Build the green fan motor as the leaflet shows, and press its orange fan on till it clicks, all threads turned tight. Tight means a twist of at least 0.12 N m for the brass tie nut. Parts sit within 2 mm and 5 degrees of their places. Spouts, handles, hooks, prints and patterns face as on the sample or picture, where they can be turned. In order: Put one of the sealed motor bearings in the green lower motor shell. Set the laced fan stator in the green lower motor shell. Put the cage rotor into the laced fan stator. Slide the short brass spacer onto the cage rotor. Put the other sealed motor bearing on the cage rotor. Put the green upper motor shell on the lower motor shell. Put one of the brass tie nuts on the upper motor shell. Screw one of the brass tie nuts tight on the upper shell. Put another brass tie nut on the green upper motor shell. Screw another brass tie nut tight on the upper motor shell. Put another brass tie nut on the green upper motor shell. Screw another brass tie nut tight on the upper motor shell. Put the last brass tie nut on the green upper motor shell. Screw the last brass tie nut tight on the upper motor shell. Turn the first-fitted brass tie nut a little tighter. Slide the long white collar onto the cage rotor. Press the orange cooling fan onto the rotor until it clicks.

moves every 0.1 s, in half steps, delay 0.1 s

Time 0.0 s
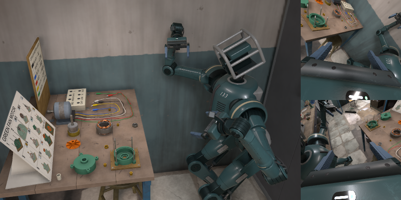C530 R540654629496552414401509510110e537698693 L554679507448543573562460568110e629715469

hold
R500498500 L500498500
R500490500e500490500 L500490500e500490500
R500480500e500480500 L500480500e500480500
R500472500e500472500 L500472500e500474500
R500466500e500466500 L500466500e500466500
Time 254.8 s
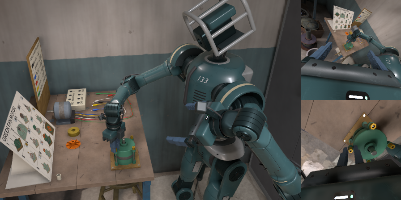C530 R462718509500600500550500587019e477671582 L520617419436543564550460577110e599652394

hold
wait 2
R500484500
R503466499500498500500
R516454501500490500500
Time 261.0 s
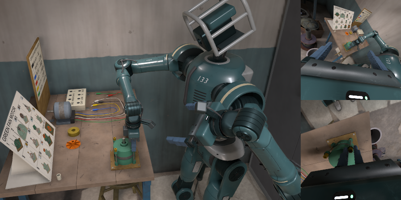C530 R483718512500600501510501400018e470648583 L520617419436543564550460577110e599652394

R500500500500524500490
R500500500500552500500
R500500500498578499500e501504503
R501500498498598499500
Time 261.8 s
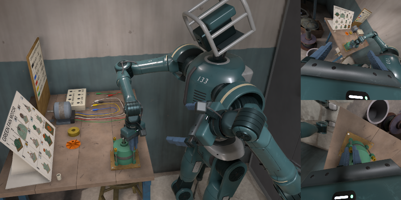C530 R483718512500600501423501436011e470652584 L519617419436543564550460577110e600652394

R501500498497608501500
R501500498497608501500
R501500498497608501500
R501500498497608501500
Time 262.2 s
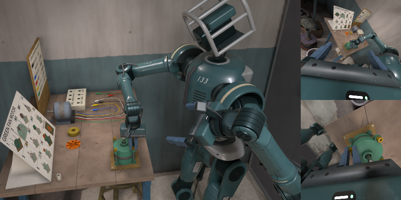C530 R483718512500600501401500513011e471656585 L519617419436543564550460577110e600652394

R501500498498608499500
R501500498498610499500e506516502
R501500498499610502500
R501500498500602500500
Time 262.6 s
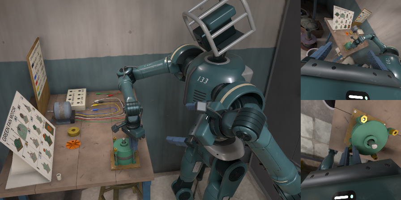C530 R483718512500600501443500582011e473660585 L519617419436543564550460577110e600652394

R501500498498562499500
R501500498500524500500
R501500498500506500504
hold
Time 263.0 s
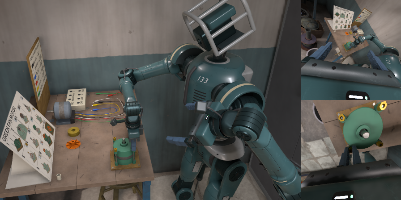C530 R483718512500600501487499599011e474663585 L519617419436543564550460577110e599652394

hold
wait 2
R501500498500526500500
R501500498500548500500
R501500498498540499500
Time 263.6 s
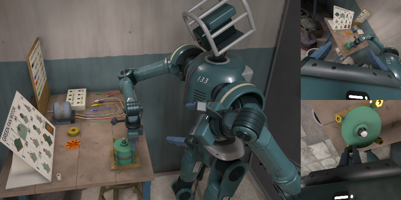C530 R483718512500600501500499600012e474663585 L519617419436543564550460577110e599652394

R501500498498522499500
R501500498499510502500
hold
R501500498500502500500
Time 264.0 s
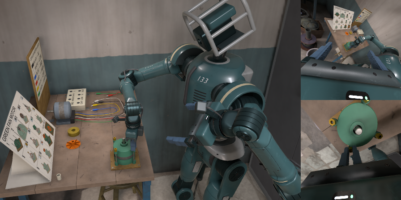C530 R483718512500600501514499599012e474665586 L519617419436543564550460577110e599652394

hold
R501500498500500500510
R501500498500500500505
R500500500500496500500
R499500502500476500500
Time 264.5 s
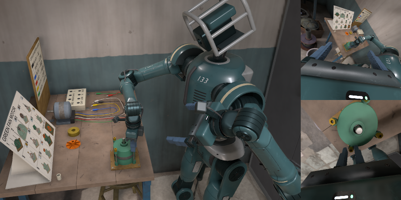C530 R483718512500600501515499599021e474665585 L520617419436543564550460577110e600652394

R499500502500456500500
R500500500500452500500
R500500500500460500500
R500500500500478500500
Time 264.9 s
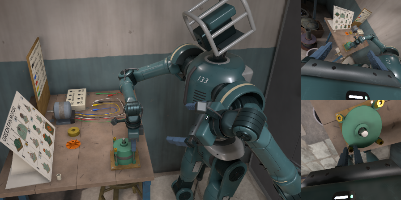C530 R483718512500600500488500599017e474663586 L520617419436543564550460577110e599652394

hold
hold
R500500500500500500490
hold
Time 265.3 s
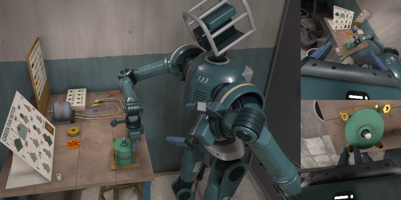C530 R483718512500600500478500598017e474663586 L520617419436543564550460577110e599652394

hold
hold
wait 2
R501500498500504500500
R501500498500524500500
